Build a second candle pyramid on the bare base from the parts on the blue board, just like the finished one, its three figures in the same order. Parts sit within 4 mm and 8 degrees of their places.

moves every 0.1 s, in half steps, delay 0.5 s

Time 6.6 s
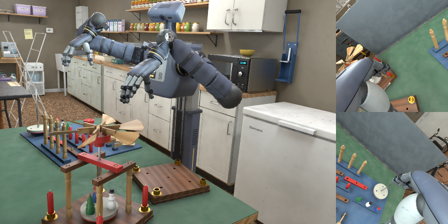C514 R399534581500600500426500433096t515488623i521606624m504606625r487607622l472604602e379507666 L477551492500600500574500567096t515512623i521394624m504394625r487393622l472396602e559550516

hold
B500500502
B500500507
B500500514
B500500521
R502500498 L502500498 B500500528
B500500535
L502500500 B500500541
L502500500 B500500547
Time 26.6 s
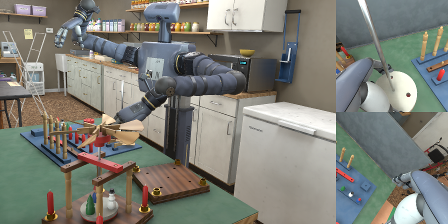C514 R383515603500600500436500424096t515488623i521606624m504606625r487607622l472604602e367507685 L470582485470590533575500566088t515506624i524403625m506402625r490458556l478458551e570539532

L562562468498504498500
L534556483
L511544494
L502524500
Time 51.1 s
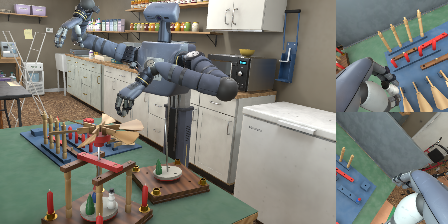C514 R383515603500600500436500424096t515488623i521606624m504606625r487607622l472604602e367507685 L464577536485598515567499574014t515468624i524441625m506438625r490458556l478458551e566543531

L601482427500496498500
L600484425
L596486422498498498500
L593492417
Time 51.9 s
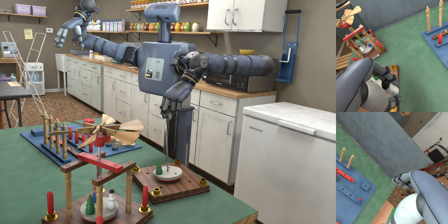C514 R383515603500600500436500424096t515488623i521606624m504606625r487607622l472604602e367507685 L509569505487598515562497578014t515468624i524441625m506438625r490458556l478458551e600522558

L489560416498514498500
L460574426499518496500
L443582441498518498500e432552437
L442576457498514498500e437538450
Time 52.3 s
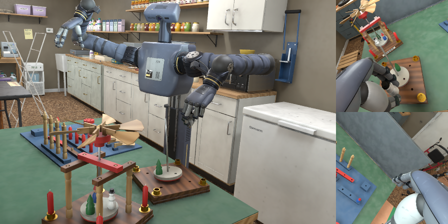C514 R383515603500600500436500424096t515488623i521606624m504606625r487607622l472604602e367507685 L525571485488598514564496576014t515468624i524441625m506438625r490458556l478458551e599523556

L453560472496512497500e448534465
L472546488e471522482
L490534498e489512494
L498516500t500491498m501504499r500499500
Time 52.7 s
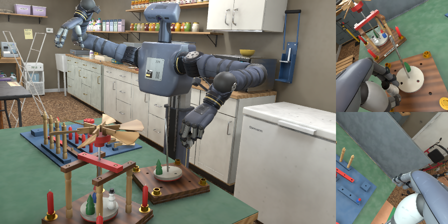C514 R383515603500600500436500424096t515488623i521606624m504606625r487607622l472604602e367507685 L519586469491598516573495568014t515468624i524441625m506438625r490458556l478458551e585535542

hold
hold
hold
hold
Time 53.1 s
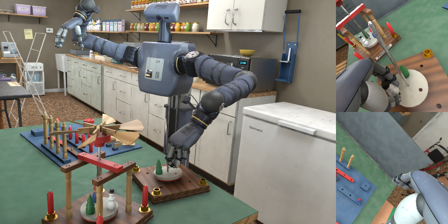C514 R383515603500600500436500424096t515488623i521606624m504606625r487607622l472604602e367507685 L512597465493599516577495564014t515468624i524441625m506438625r490458556l478458551e578540537

hold
L500500500498502500500
L498500500496502499500
L498500502495500497500
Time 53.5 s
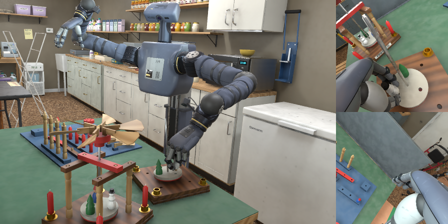C514 R383515603500600500436500424096t515488623i521606624m504606625r487607622l472604602e367507685 L512598465493599515577495564014t515469624i524441625m507437625r490457556l478458551e578540537

L498500502493500494500
L498500502493500496500
L498502502493500496500
L498504502495500497500
L500506500t502491497
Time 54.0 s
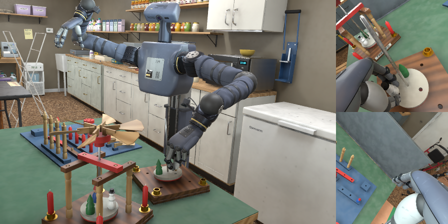C514 R383515603500600500436500424096t515488623i521606624m504606625r487607622l472604602e367507685 L512598465495599513577496564014t515469624i524441625m507437625r490457556l478458551e578540537

L502508500
L500510500
L500510500
L500510500
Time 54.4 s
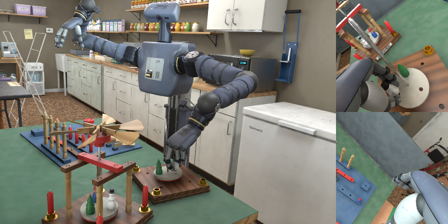C514 R383515603500600500436500424096t515488623i521606624m504606625r487607622l472604602e367507685 L511599465498600507577497564014t515469624i524441625m507437625r490457556l478458551e579539538

L502510500
L502510500
L500506500
L500502500
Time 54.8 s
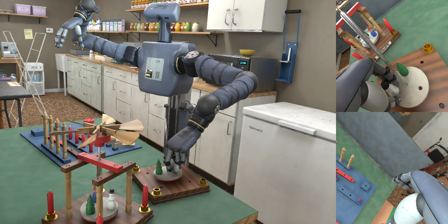C514 R383515603500600500436500424096t515488623i521606624m504606625r487607622l472604602e367507685 L512601465498600507577497564014t515469624i524441625m507437625r490457556l478458551e579540538

hold
hold
hold
Lt501495499i499503499m500502499
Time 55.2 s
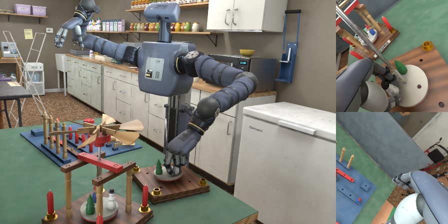C514 R383515603500600500436500424096t515488623i521606624m504606625r487607622l472604602e367507685 L512603465498600507577497564014t515469624i524441625m507437625r490457556l478458551e579541538

Lt501500500i500501500m500501500
Lt500502500i500498500m500498500
Lt500503500i500497500m500497500
Lt500503500i500496500m500496500
Lt500506500i500490500m500494500r500501502l500501501
L500500500t500504500r500500504l501502505
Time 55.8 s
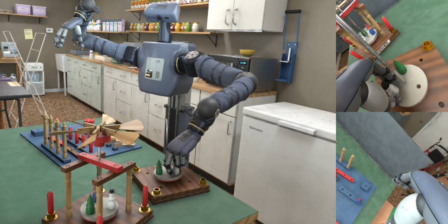C514 R383515603500600500436500424096t515488623i521606624m504606625r487607622l472604602e367507685 L512603464498600507577497564015t515469624i524441625m507437625r490457556l478458551e579541538

Lt500503500r500502506l500501503
Li500498500r500501503l501502506
Lr500503504
L500490500r500502503
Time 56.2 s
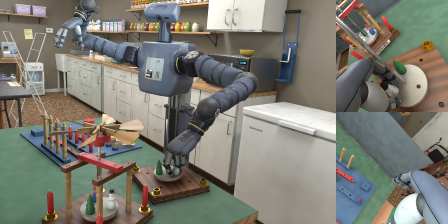C514 R383515603500600500436500424096t515488623i521606624m504606625r487607622l472604602e367507685 L512603465498600507577497564022t515472624i524437626m507434625r490457556l478458551e579541538

L500472498r500501503l500500502
L501452496r500500502
L501440496l500500501
L501426496r500499501
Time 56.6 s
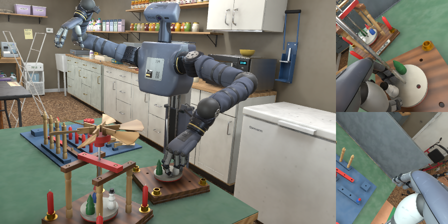C514 R383515603500600500436500424096t515488623i521606624m504606625r487607622l472604602e367507685 L512603464498600507577497564031t515476624i524430626m507430625r490459561l479460556e579541538

L499412496
L491398494500504500500
L480384496500508498500
L463384500498514498500t500501501e463476474
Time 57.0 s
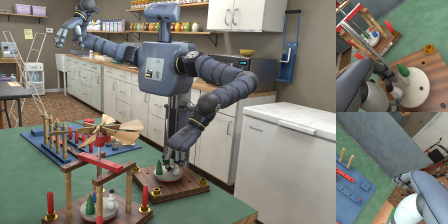C514 R383515603500600500436500424096t515488623i521606624m504606625r487607622l472604602e367507685 L512595464498600507577497564031t515476624i524430626m507430625r490460565l479461559e579539538

L442394506498522498500e445480468
L418416513496530497500t500501500i500499500m500499500e430486463
L397446521495536497500e425488466
L386474529494538499500e427490470
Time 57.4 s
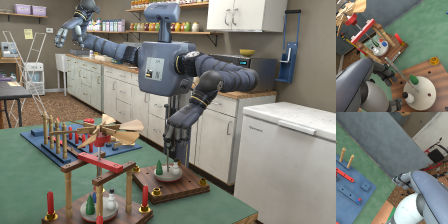C514 R383515603500600500436500424096t515488623i521606624m504606625r487607622l472604602e367507685 L511575463498600507578497562032t515476624i524430626m507430625r490460566l479461559e577535536

L382498537494538499500
L382514545494538499500t500501500
L385524552494536499500
L391526561492532500500i500499500m500499500
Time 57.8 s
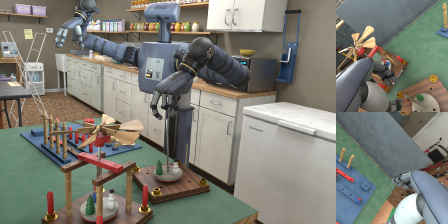C514 R383515603500600500436500424096t515488623i521606624m504606625r487607622l472604602e367507685 L496554465501600505588497547033t515477625i524429626m507429625r490459566l479461559e563531528

L395524570492530500500
L404522580492526500500
L412520590491520502500e468506497
L418516597491516502500e471508500
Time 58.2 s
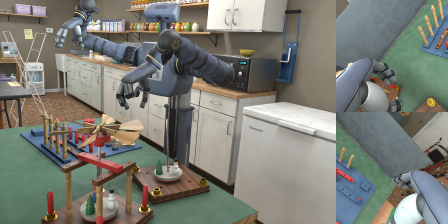C514 R383515603500600500436500424096t515488623i521606624m504606625r487607622l472604602e367507685 L470554474503600500598497519034t515478624i524429626m507429625r490459566l479461559e547532524

L424512601489514502500e467506499
L425512605489512502500
L425510605491512502500
L421508602491514504500
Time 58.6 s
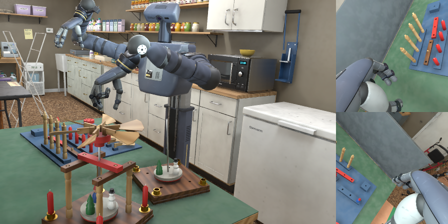C514 R383515603500600500436500424096t515488623i521606624m504606625r487607622l472604602e367507685 L448559490502600493600497498035t515478624i524428626m507428625r490459566l479461559e537535523

L422514598491516502500
L420516598491518502500
L418518597491518504500
L420522598491520504500e422504522
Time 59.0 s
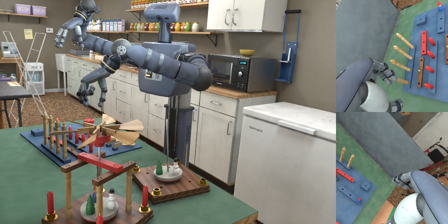C514 R383515603500600500436500424096t515488623i521606624m504606625r487607622l472604602e367507685 L431562512500599485599498488035t515478624i524428626m507428625r490459566l479461559e527537523

L424524599493522505500e423504527
L430528602493522505500e426512532
L434532603493522505500e427514536
L436536603493522505500
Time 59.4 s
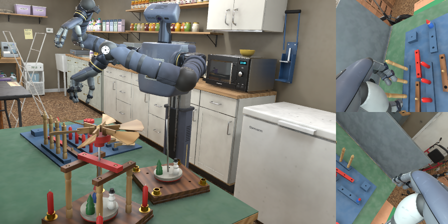C514 R383515603500600500436500424096t515488623i521606624m504606625r487607622l472604602e367507685 L413565534496597478597498475035t515478624i524428626m507428625r490459566l479461559e511539526

L439540604493520505500
L444548603493520505500
L445558597494520507500
L451568580495518505500e453528549
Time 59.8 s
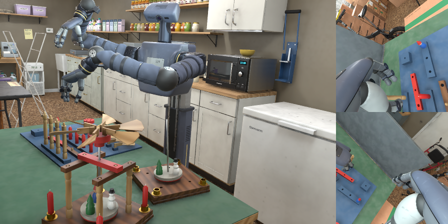C514 R383515603500600500436500424096t515488623i521606624m504606625r487607622l472604602e367507685 L396571556489596473592499460035t515478624i524428626m507428625r490459566l479461559e494540533

L458574553497514504500e464510537
L470570524499508504500e479510524
L482554500
L492534490
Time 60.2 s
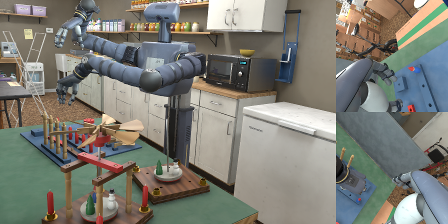C514 R383515603500600500436500424096t515488623i521606624m504606625r487607622l472604602e367507685 L382581579482594471584499446035t515478624i524428626m507428625r490459566l479461559e479546545

hold
L501502496
hold
L500500500
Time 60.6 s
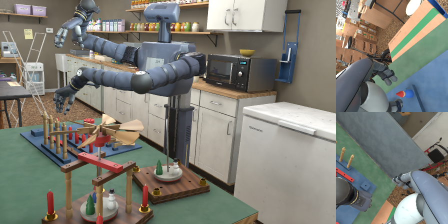C514 R383515603500600500436500424096t515488623i521606624m504606625r487607622l472604602e367507685 L374596589477593470579500439035t515478624i524428626m507428625r490459566l479461559e473549551

L498510498
L494528491
L491542486
L489544485
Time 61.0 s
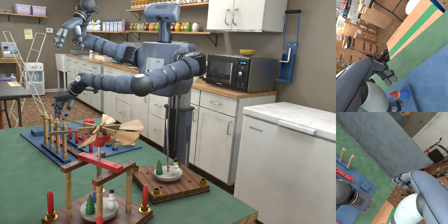C514 R383515603500600500436500424096t515488623i521606624m504606625r487607622l472604602e367507685 L373599588477593471579500439035t515478624i524428626m507428625r490459566l479461559e474550551

L492532490t500495500i500506500m500505500
L497516495
Li500506500m500505500
L502498500498500500500t500496500i500506500m500506500
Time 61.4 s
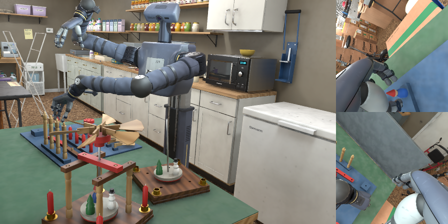C514 R383515603500600500436500424096t515488623i521606624m504606625r487607622l472604602e367507685 L372605586477593471579500439035t515478624i524428626m507428625r490459566l479461559e473553553

Lt500497500i500507500m500505500
Lt500497500i500507500m500506500
L500502498t500496500i500501499m500506500
Lm500506500
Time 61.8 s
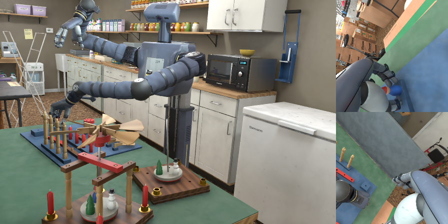C514 R383515603500600500436500424096t515488623i521606624m504606625r487607622l472604602e367507685 L370609585477593471579500439026t515474624i524432626m507432625r490459566l479461559e473555554

Lt500501500m500503500
Lt500497499i499508499m499502498
Lt500492498i499511499m499503498r500500498l500500498
Lt501488497i499512498m499505497r500500497l501500497
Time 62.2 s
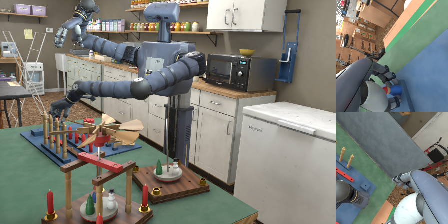C514 R383515603500600500436500424096t515488623i521606624m504606625r487607622l472604602e367507685 L370609585477593470579500439018t515471624i524436627m507439626r490459566l479461559e473555554

L502496498t501490497
L502486498i498511497m500505498r500500497l501499497
L505466495m500505498r500500497
L510442492t501492498l500500498
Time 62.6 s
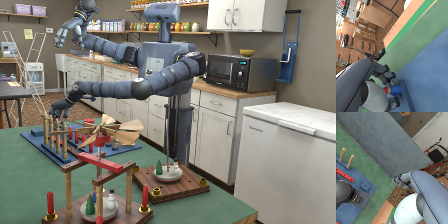C514 R383515603500600500436500424096t515488623i521606624m504606625r487607622l472604602e367507685 L370609585477593470579500439016t515470624i524435626m506441625r490459565l479461559e473555554

L529432479t502491498m500501500r500500497l500500498e522462462
L554432458e549464441
L574440440r500499497l500499498e570468431
L588450429502500498500
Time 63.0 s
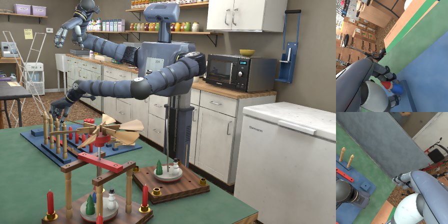C514 R383515603500600500436500424096t515488623i521606624m504606625r487607622l472604602e367507685 L371605585477593470579500439011t515467623i524438626m506444624r490460561l479460555e473553553

L596460424
L598470422500498498500r499499499l500499499
L598478422
L598484420501500496500
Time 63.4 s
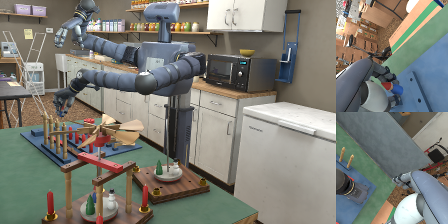C514 R383515603500600500436500424096t515488623i521606624m504606625r487607622l472604602e367507685 L381591576477592470579500439011t515468624i524438626m506444624r490459558l479460553e483546541

L599490418r500499499l500499499e609486470
L601496419e611486478
L600498421500498498500
L600500421501498496500
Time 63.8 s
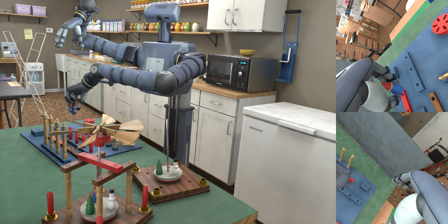C514 R383515603500600500436500424096t515488623i521606624m504606625r487607622l472604602e367507685 L402584559477593470580500440011t515468624i524438626m506444624r490458557l478459552e505543529

L598496420
L598494420
L598492420
L600490421500498498500e586482520
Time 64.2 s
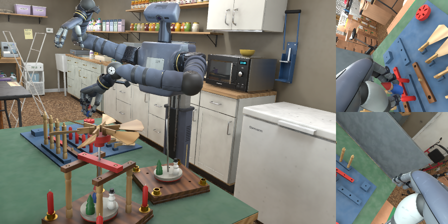C514 R383515603500600500436500424096t515488623i521606624m504606625r487607622l472604602e367507685 L424582541478593470580499440011t515468624i524438626m506444624r490457556l478458551e530541523

L600490421501498496500
L598490422
L596496422
L596502420
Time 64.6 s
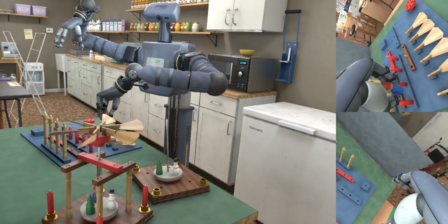C514 R383515603500600500436500424096t515488623i521606624m504606625r487607622l472604602e367507685 L446581524479593470580498440011t515468624i524438626m506444624r490457556l478458551e552540526

L598510420500498498500
L598516420
L596526422499500496500
L593536426e513496507
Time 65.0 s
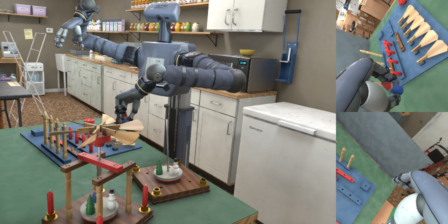C514 R383515603500600500436500424096t515488623i521606624m504606625r487607622l472604602e367507685 L468579506481594470580498441011t515468624i524438626m506444624r490457556l478458551e568537531

L583546434
L569556445t503490497i498510496m501500500
L549558463500498498500
L524550483
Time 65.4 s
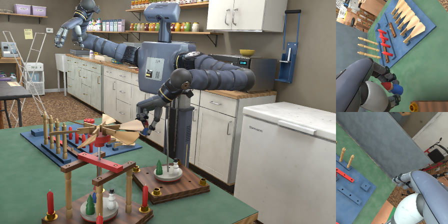C514 R383515603500600500436500424096t515488623i521606624m504606625r487607622l472604602e367507685 L490582488482594470581497441011t515468624i524438626m506444624r490457556l478458551e576537535

L507534497
hold
hold
L500498500
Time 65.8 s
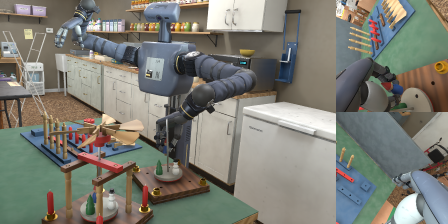C514 R383515603500600500436500424096t515488623i521606624m504606625r487607622l472604602e367507685 L505594476483594471581496441011t515468624i524438626m507444624r490457556l478458551e577538536

hold
L503498505
L509496516502498500500
L515496526508496500500
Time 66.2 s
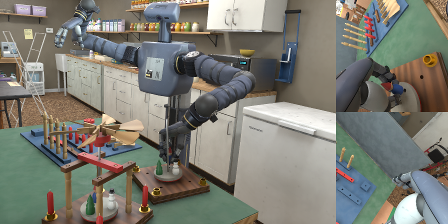C514 R383515603500600500436500424096t515488623i521606624m504606625r487607622l472604602e367507685 L506598476483594470581496442011t515468624i524438626m507444624r490457556l478458551e576539536

L518498530514496501500
L517504526518498500500
L514512521522498501500
L507520514522498501500
L505526507518498500500
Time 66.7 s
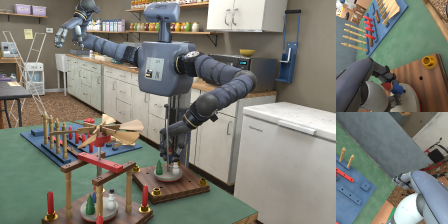C514 R383515603500600500436500424096t515488623i521606624m504606625r487607622l472604602e367507685 L508598478484594471582497443011t515468624i524438626m507444624r490457556l478458551e579538538

L502520502513498499500
L500508500506498499500
hold
hold
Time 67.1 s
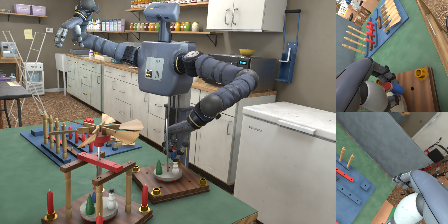C514 R383515603500600500436500424096t515488623i521606624m504606625r487607622l472604602e367507685 L511600484484598485583505444011t515468624i524438626m507444624r490457556l478458551e579539538

L500500500
hold
L500502500
L500504500498500502500
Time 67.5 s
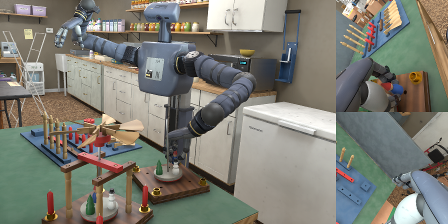C514 R383515603500600500436500424096t515488623i521606624m504606625r487607622l472604602e367507685 L511603485484599493584509446011t515468624i524438626m507444624r490457556l478458551e577541537

L500506500
L500508500
L500510500
L500510500
L500508500
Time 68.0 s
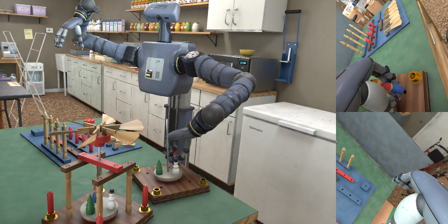C514 R383515603500600500436500424096t515488623i521606624m504606625r487607622l472604602e367507685 L511604485484598492584509446011t515468624i524438626m507444624r490457556l478458551e577541537

L500508500
L500508500
L500508500
L500510500
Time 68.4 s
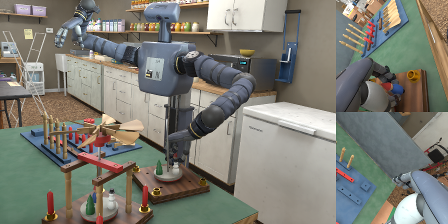C514 R383515603500600500436500424096t515488623i521606624m504606625r487607622l472604602e367507685 L511606485484598492584509446011t515468624i524438626m507444624r490457556l478458551e577541537

L500508500
hold
hold
hold
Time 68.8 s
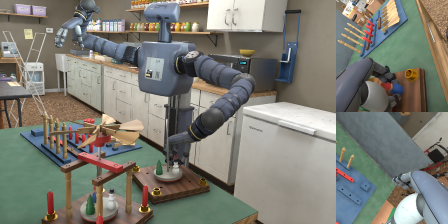C514 R383515603500600500436500424096t515488623i521606624m504606625r487607622l472604602e367507685 L511607485484598492584509446011t516468624i524438626m507444624r490457556l478458551e577542537

Lt501493498i499507498m499500500
Lt500497499i500502499m499500500
Lt500501500i500499500m500499500
Lt500502500i500498500m501498500
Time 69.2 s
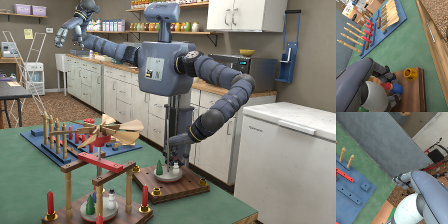C514 R383515603500600500436500424096t515488623i521606624m504606625r487607622l472604602e367507685 L511608485484598492584509446011t516467624i524438626m507444624r490457556l478458551e577542536

Lt500504500i499497500m501496500
Lt500505500i499496500m501495500
L500502500t500513501i499491500m500487501r500500503l501502502
Lt500515501i500493499r500501504l501503504
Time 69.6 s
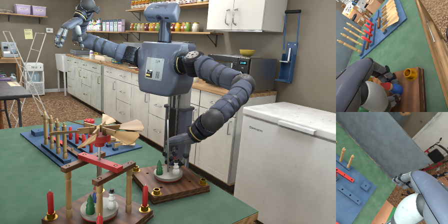C514 R383515603500600500436500424096t515488623i521606624m504606625r487607622l472604602e367507685 L511608485484598492584509446013t515468623i525436626m506443624r490457556l478458551e577542536

Lt500516501i500496499m499491500r500502507l500502504
Lt500514501r500501504l500501503
Lr500500504
L504502501494502501500t501508501m500499500r500500502l500500502
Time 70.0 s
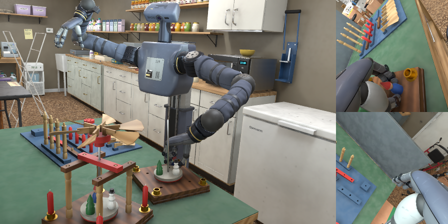C514 R383515603500600500436500424096t515488623i521606624m504606625r487607622l472604602e367507685 L511608485484598492584509446021t515471623i524431626m507437625r490458556l478458551e576542536

L505502503487504501500r500500502
L505500505485504503500t501504501r500500502
L505498507485506505500t501502500r500500502l501500502
L502496509485506505500t501498500
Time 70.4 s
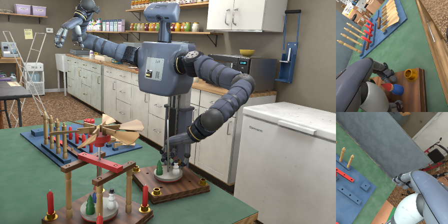C514 R383515604500600500436500424096t515488623i521606624m504606625r487607622l472604602e367507685 L511608485484598492584509446040t514483624i524427625m506428625r490459563l478461556e576542536

L503494507483506505500t500492500r500501501
L503494507483506505500t500492500l500500501
L503496507487504503500
L503498505493502503500t500497500
